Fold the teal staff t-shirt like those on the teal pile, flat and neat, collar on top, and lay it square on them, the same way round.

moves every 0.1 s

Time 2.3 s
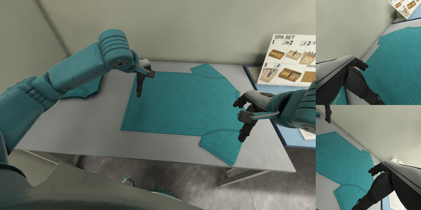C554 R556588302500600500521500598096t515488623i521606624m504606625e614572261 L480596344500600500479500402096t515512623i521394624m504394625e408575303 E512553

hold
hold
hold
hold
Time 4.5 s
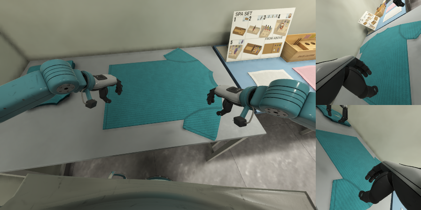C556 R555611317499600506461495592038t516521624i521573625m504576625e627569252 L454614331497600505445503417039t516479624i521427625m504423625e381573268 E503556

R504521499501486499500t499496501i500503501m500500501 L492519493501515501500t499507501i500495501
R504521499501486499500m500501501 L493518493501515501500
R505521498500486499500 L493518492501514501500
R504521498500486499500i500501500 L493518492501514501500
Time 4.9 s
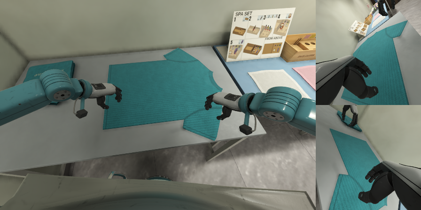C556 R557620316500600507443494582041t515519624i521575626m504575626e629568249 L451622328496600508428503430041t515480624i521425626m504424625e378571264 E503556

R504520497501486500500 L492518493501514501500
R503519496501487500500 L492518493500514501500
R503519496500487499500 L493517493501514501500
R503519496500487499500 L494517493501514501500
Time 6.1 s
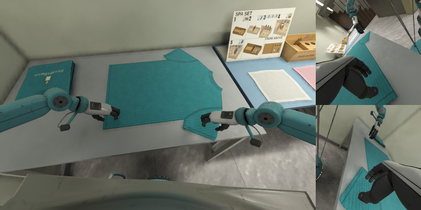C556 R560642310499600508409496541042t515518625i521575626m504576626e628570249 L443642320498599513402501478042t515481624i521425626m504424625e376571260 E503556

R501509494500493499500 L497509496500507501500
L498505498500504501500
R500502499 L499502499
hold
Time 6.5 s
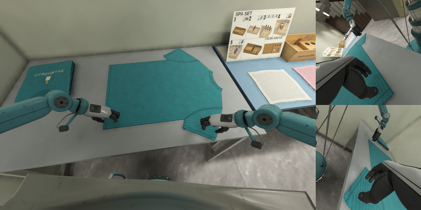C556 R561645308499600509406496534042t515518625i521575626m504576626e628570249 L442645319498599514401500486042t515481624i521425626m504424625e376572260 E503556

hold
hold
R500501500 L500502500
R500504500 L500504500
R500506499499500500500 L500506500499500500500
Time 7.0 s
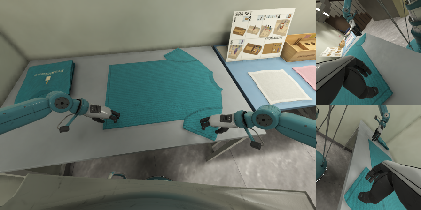C556 R561646308499600509406496534042t515518625i521575626m504576626e628571249 L442646319498599514401500486042t515481624i521425626m504424625e377572260 E503556

R500506499 L500506500
R499505499 L500506500
R499505499 L500506500499500501500
R499506499499500500500 L500506500
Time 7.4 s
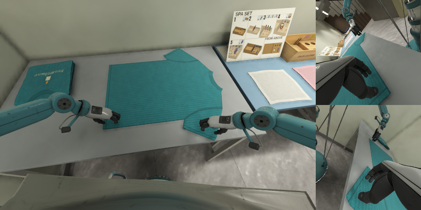C556 R560648308499600508406496534042t515518625i521575626m504576626e627572249 L442648319498599512401499486042t515481624i521425626m504424625e378574261 E503556

R500507499 L500505501
R500506499499500500500 L500505501
R500505499 L501506500499500500500
R499506499499500501500 L500506500
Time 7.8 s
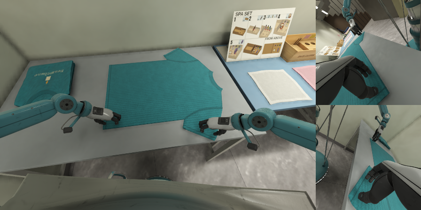C556 R560651308499600506406497534042t515518625i521575626m504576626e626573250 L442651319497599511401499486042t515481624i521425626m504424625e378575262 E503556

R499506499 L500506500
R500506499499500500500 L500505500
R500505499 L500505500499500500500
R499504500 L500504501
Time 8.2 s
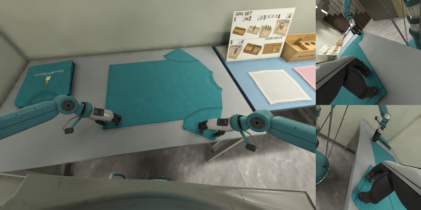C556 R560653307498600505406497534042t515518625i521575626m504576626e626574250 L442653319497599510401499486042t515481624i521425626m504424625e379576262 E503556

R500502500
L500501500
hold
R500500500 L500500500
hold
R500502500 L500501500
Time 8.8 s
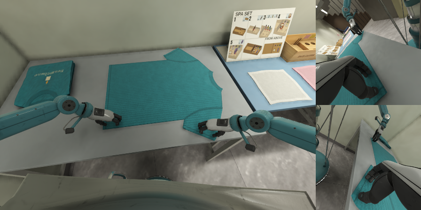C556 R560654307498600505406497534042t515518625i521575626m504576626e626575250 L442654319497599510401499486042t515481624i521425626m504424625e380577262 E503556

R500503500 L500502500
R500503500 L500503500
R500503500 L500503501
R500503500 L500503500
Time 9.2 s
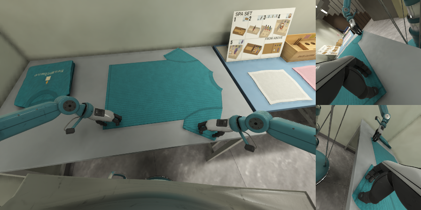C556 R560655307498600505406497534042t515518625i521575626m504576626e625575250 L442655319497599510401499486042t515481624i521425626m504424625e380577262 E503556

R499503500 L500503500
R500503500 L500503500
L500503500
hold
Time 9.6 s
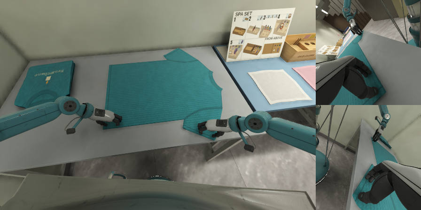C556 R560655307499600505406497534042t515518624i521575626m504576626e625576250 L442655320498599510401499486042t515481624i521425626m504424625e380578263 E503556

Rt501500500 L499503500
Li500499500
hold
R499502500
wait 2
R500502500t500504500i500495500m500495500 L500503500t500496500i500503500m500503500
Rt500505500i500494500m500494500 L501503500t500495500i500505500m500504500
Ri500494500m500494500 L502503501m500504500
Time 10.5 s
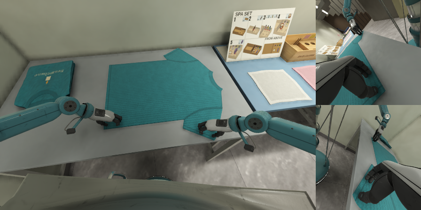C556 R560655307499600505406497534039t515519624i521573626m504573626e625576250 L442655320498599510401499486039t515480624i521426625m504426625e380578262 E503556

Rt500505500i500493500m500494500 L502503501t500496500i500505500m500504500
R499503500i500494500m500494500 L501503500t500496500i500504500m500504500
Rt500504500i500493500m500494500 L502503500t500496500i500504500m500504500
Rt500505500i500493500m500494500 L502503500t500496500i500504500m500504500
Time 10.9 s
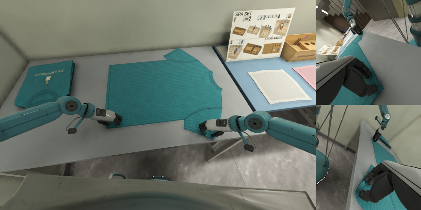C556 R560655308499600505406497534026t515523624i521565626m504565626e625576251 L443655320498599511401499486028t515474624i521432625m504431625e381578263 E503556

R500502500i500493499m500494499 L502503500t500496500i500504500m500504500
Rt501505500i500492499m500494499 L502503500t500496500i500504500m500504500
Rt501505500i500493500m500494500 L502503500t500496500i500504500m500504500
Rt501506500m500495500 L502503500t500496500i500503500m500504500
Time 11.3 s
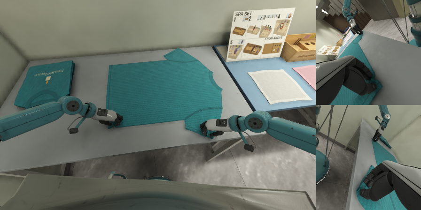C556 R560655308499600505406497534014t515528625i521557626m504557625e625576250 L445655320498599510401499486019t515470624i521437625m504436625e381579263 E503556

R500503499t500506500i500493500m500495500 L501503500t500495500i500503500m500504500
Rt500506500i500492499m500495500 L502503500t500495500i500503500m500504500
Rt500506500i500492498m500495500 L502503500t500495500i500503501m500504501
Rt500506500m500495500 L502503500t500495500i500503501m500504500
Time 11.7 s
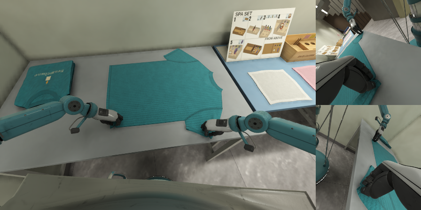C556 R560655308498600505406497534002t515533625i521550626m504552626e625576250 L446655320498599510401499486009t515465625i521441625m504441625e382579264 E503556

Rt501504499m500498499 Lt500495500i500504501m500505500
Rt502519494i498488495m500494497 Lt500494500i500505500m500506500
Rt504531487i497479490m501489494 Lt500493500i500506500m500506500
Rt505538481i496474486m501487493 L499503499t501491499i500507499m500507499
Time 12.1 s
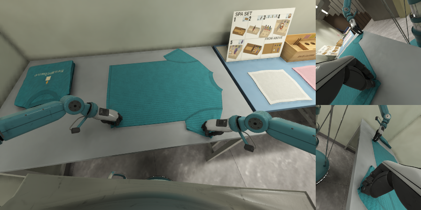C556 R560655308498600505406497534000t514535625i521549625m504550626e625576250 L446655320498599511401499486003t514463626i521444626m504445626e382579264 E503556

R499502500 Lt501496498i500502499m500508498
Lt502486495i500509497m500506497
Rt505538481 Lt503472489i499518493m501510495
R500503499m500487492 Lt505460481i497525488m501513492
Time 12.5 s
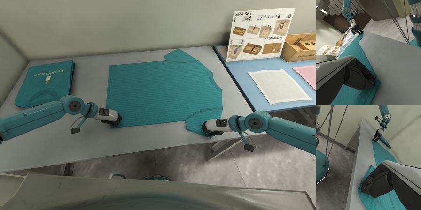C556 R560655308498600505406497534000t515535625i522548625m505549626e625576250 L446655320498599511401499486000t514463626i522447626m504447627e382579264 E503556

Lt505458478i494525487m501515491
Li492521489
Rt505539481 Lt507459479i495523488
hold
R500502500 L499502500i496524487
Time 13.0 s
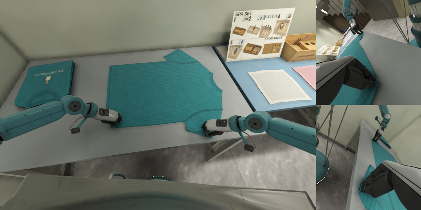C556 R560655307498600505406497534000t514535625i522548625m504549625e625576250 L446655320497599510401499486000t512462626i522449626m504447627e382579264 E503556

R500499500 L499500500
R500496499 L499497499
R500493499 L500495498501500500500
R500491498501499500500 L500493498502500500500
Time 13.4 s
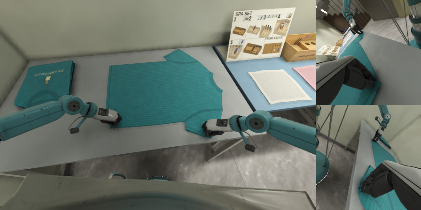C556 R560654307498600505406497534000t514535625i522548625m504549625e625575250 L446654320497599511401499486000t512462625i522449626m504447627e381578263 E503556

R500490498 L500493497
R500490497 L500493496501500500500
R500491497 L501494496501500500500
R501492496 L501494495501500500500
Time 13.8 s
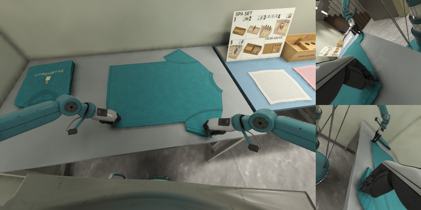C556 R560650306498600506406496533000t514535625i522548625m504549625e627573249 L446651318497599513401499486000t512462625i522449626m504447627e380577262 E503556

R501493495 L501495494501499500500
R501493494 L501496492
R501493492500499499500 L501497490501500500500
R501493490 L501497489
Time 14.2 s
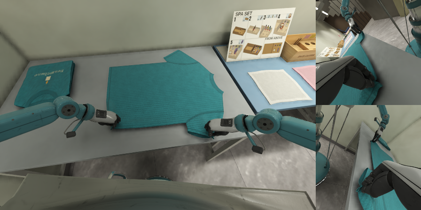C556 R560647304499600506406497533000t514535625i522548625m504549625e629570247 L447649316497599514401499485000t512462625i522449626m504447627e378575260 E503556

R502494488 L502498487
R503494487 L502498486501500500500
R502494485499499500500 L502498484
R502495484 L503498482
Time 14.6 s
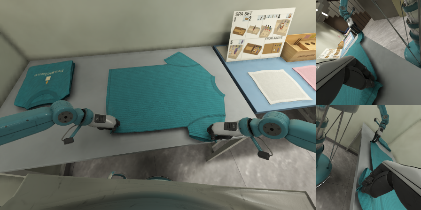C556 R561644299499600506405497532000t514535625i522548625m504549625e631567243 L447648310497599515401499486000t512462625i522449626m504447627e376573257 E503556

R502495483499499500500 L503498482
R502495482 L503498482501500500500
R503496482 L502498482
R503496483500499500500 L502498482
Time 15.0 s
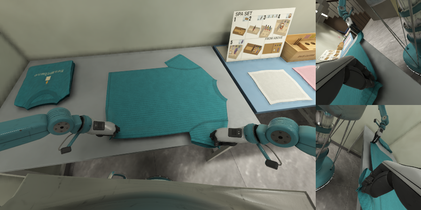C556 R562642291499600505405498531000t514535625i522548625m504549625e633562239 L449647302497599516401500486000t512462625i522449626m504447627e373571253 E503556

R502496484 L502498483
R502496485499499500500 L502499484
R502496485 L502499485
R502496486499499500500 L502499485
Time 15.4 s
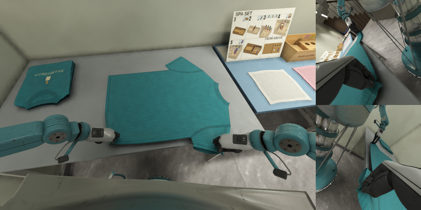C556 R563640284499600505405498530000t514535625i522548625m504549625e634558235 L450647295497599516401500486000t512462625i522449626m504447627e372569251 E503556

R502496487499499500500 L502499486
R502497487 L502499486499500500500
R502497487499499500500 L502499486
R502497487498499500500 L502499487
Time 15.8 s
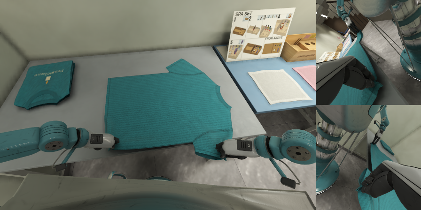C556 R564639278499600503404498529000t514535625i522548625m504549625e635555233 L450646289497599516401499485000t512462625i522449626m504447627e371568248 E503556

R502497488 L502499487
R502497488 L502499488499500500500
R501497489499499500500 L502499488
R501498489 L501499488
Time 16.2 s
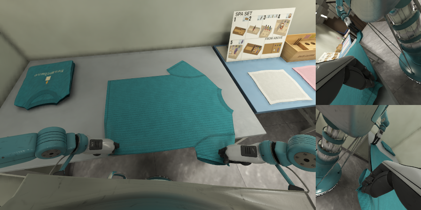C556 R565637273499600502404499528000t514535625i522548625m504549625e636551230 L451646284497599515401499485000t512462625i522449626m504447627e370567247 E503556

R502498489 L501500489
R502498490499500499500 L501500490499500500500
R501498491 L501500490
R501499491499500500500 L501500491
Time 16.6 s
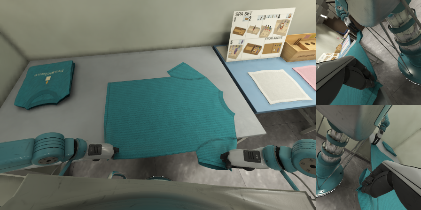C556 R566636269500600501404500528000t514535625i522548625m504549625e636548229 L452646279497599514401499485000t512462625i522449626m504447627e370567245 E503556

R501499492 L502499491
R501499493499499500500 L501499492
R501499493 L501500493499500500500
R501500494 L501500495
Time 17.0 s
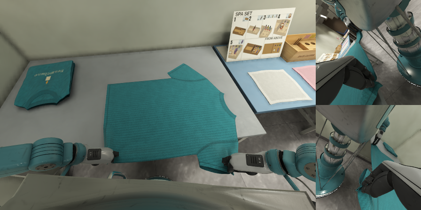C556 R566636266500600500404500527000t514535625i522548625m504549625e636546227 L452645276497599514401499486000t512462625i522449626m504447627e370566244 E503556

R501500497
L500500499
hold
hold
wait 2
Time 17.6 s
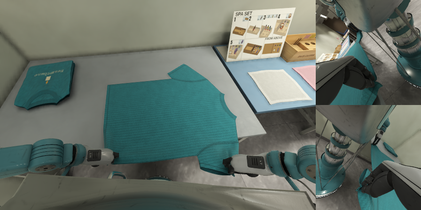C556 R566636265500600499404500527000t514535625i522548625m504549625e636546227 L453645275497599513401499486000t512462625i522449626m504447627e370566244 E503556

R499495503 L500498501
R499490505 L500496503499500499500
R499487507500499500500 L499495504497500499500
R499486509 L499495505497500499500
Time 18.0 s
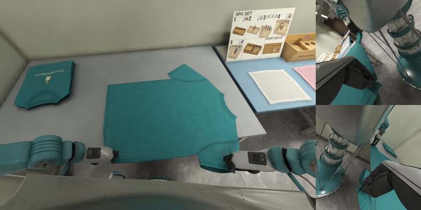C556 R566632267500600500403500526000t514535625i522548625m504549625e637545227 L452644276498599511401500486000t512462625i522449626m504447627e369565244 E503556

R498486511500499500500 L499495505497500499500
R498485512 L499494506496500500500
R498484512499499500500 L499494506496500500500
R498484514 L499494507496500499500
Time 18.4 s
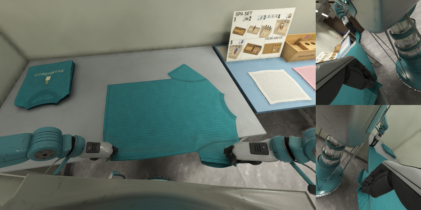C556 R565625272500600499403500525000t514535625i522548625m504549625e637544228 L452641278499600506401500486000t512462625i522449626m504447627e369564246 E503556

R497484516499499500500 L499494508496500499500
R497484517500498500500 L499493509495500500500
R497485518 L499494509495500500500
R497485520499499500500 L499494509495500499500
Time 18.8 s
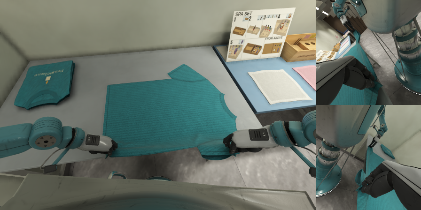C556 R564620279500600499403500523000t514535625i522548625m504549625e636547230 L452639281500600499401500486000t512462625i522449626m504447627e370564248 E503556

R497486521499499500500 L499495510495500499500
R497486522499498500500 L499495510495500499500
R497488523 L498495511495500499500
R496489525500499500500 L498495511495500499500
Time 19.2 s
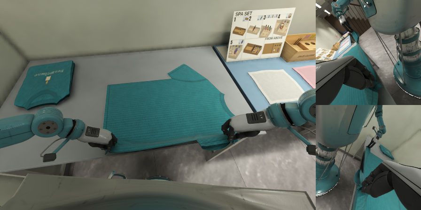C556 R563614288500600497402501521000t514535625i522548625m504549625e635552237 L451637285501600492401500486000t512462625i522449626m504447627e371565251 E503556

R496490526500499500500 L499496512495500500500
R496491526499498500500e493512524 L499497512495500500500
R496492527 L498497512494500499500
R496494528499499499500 L498497513494500499500
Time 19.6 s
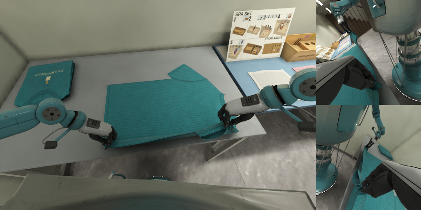C556 R561610299500600496402501519000t514535625i522548625m504549625e632558247 L451635290502599484401500486000t512462625i522449626m504447627e372567254 E503556

R496496528499498500500t506538481 L498498513494500499500
R496497529500498500500 L499499513495500499500
R496499529 L499500513495500500500
R495501528500499500500 L499500513494500500500
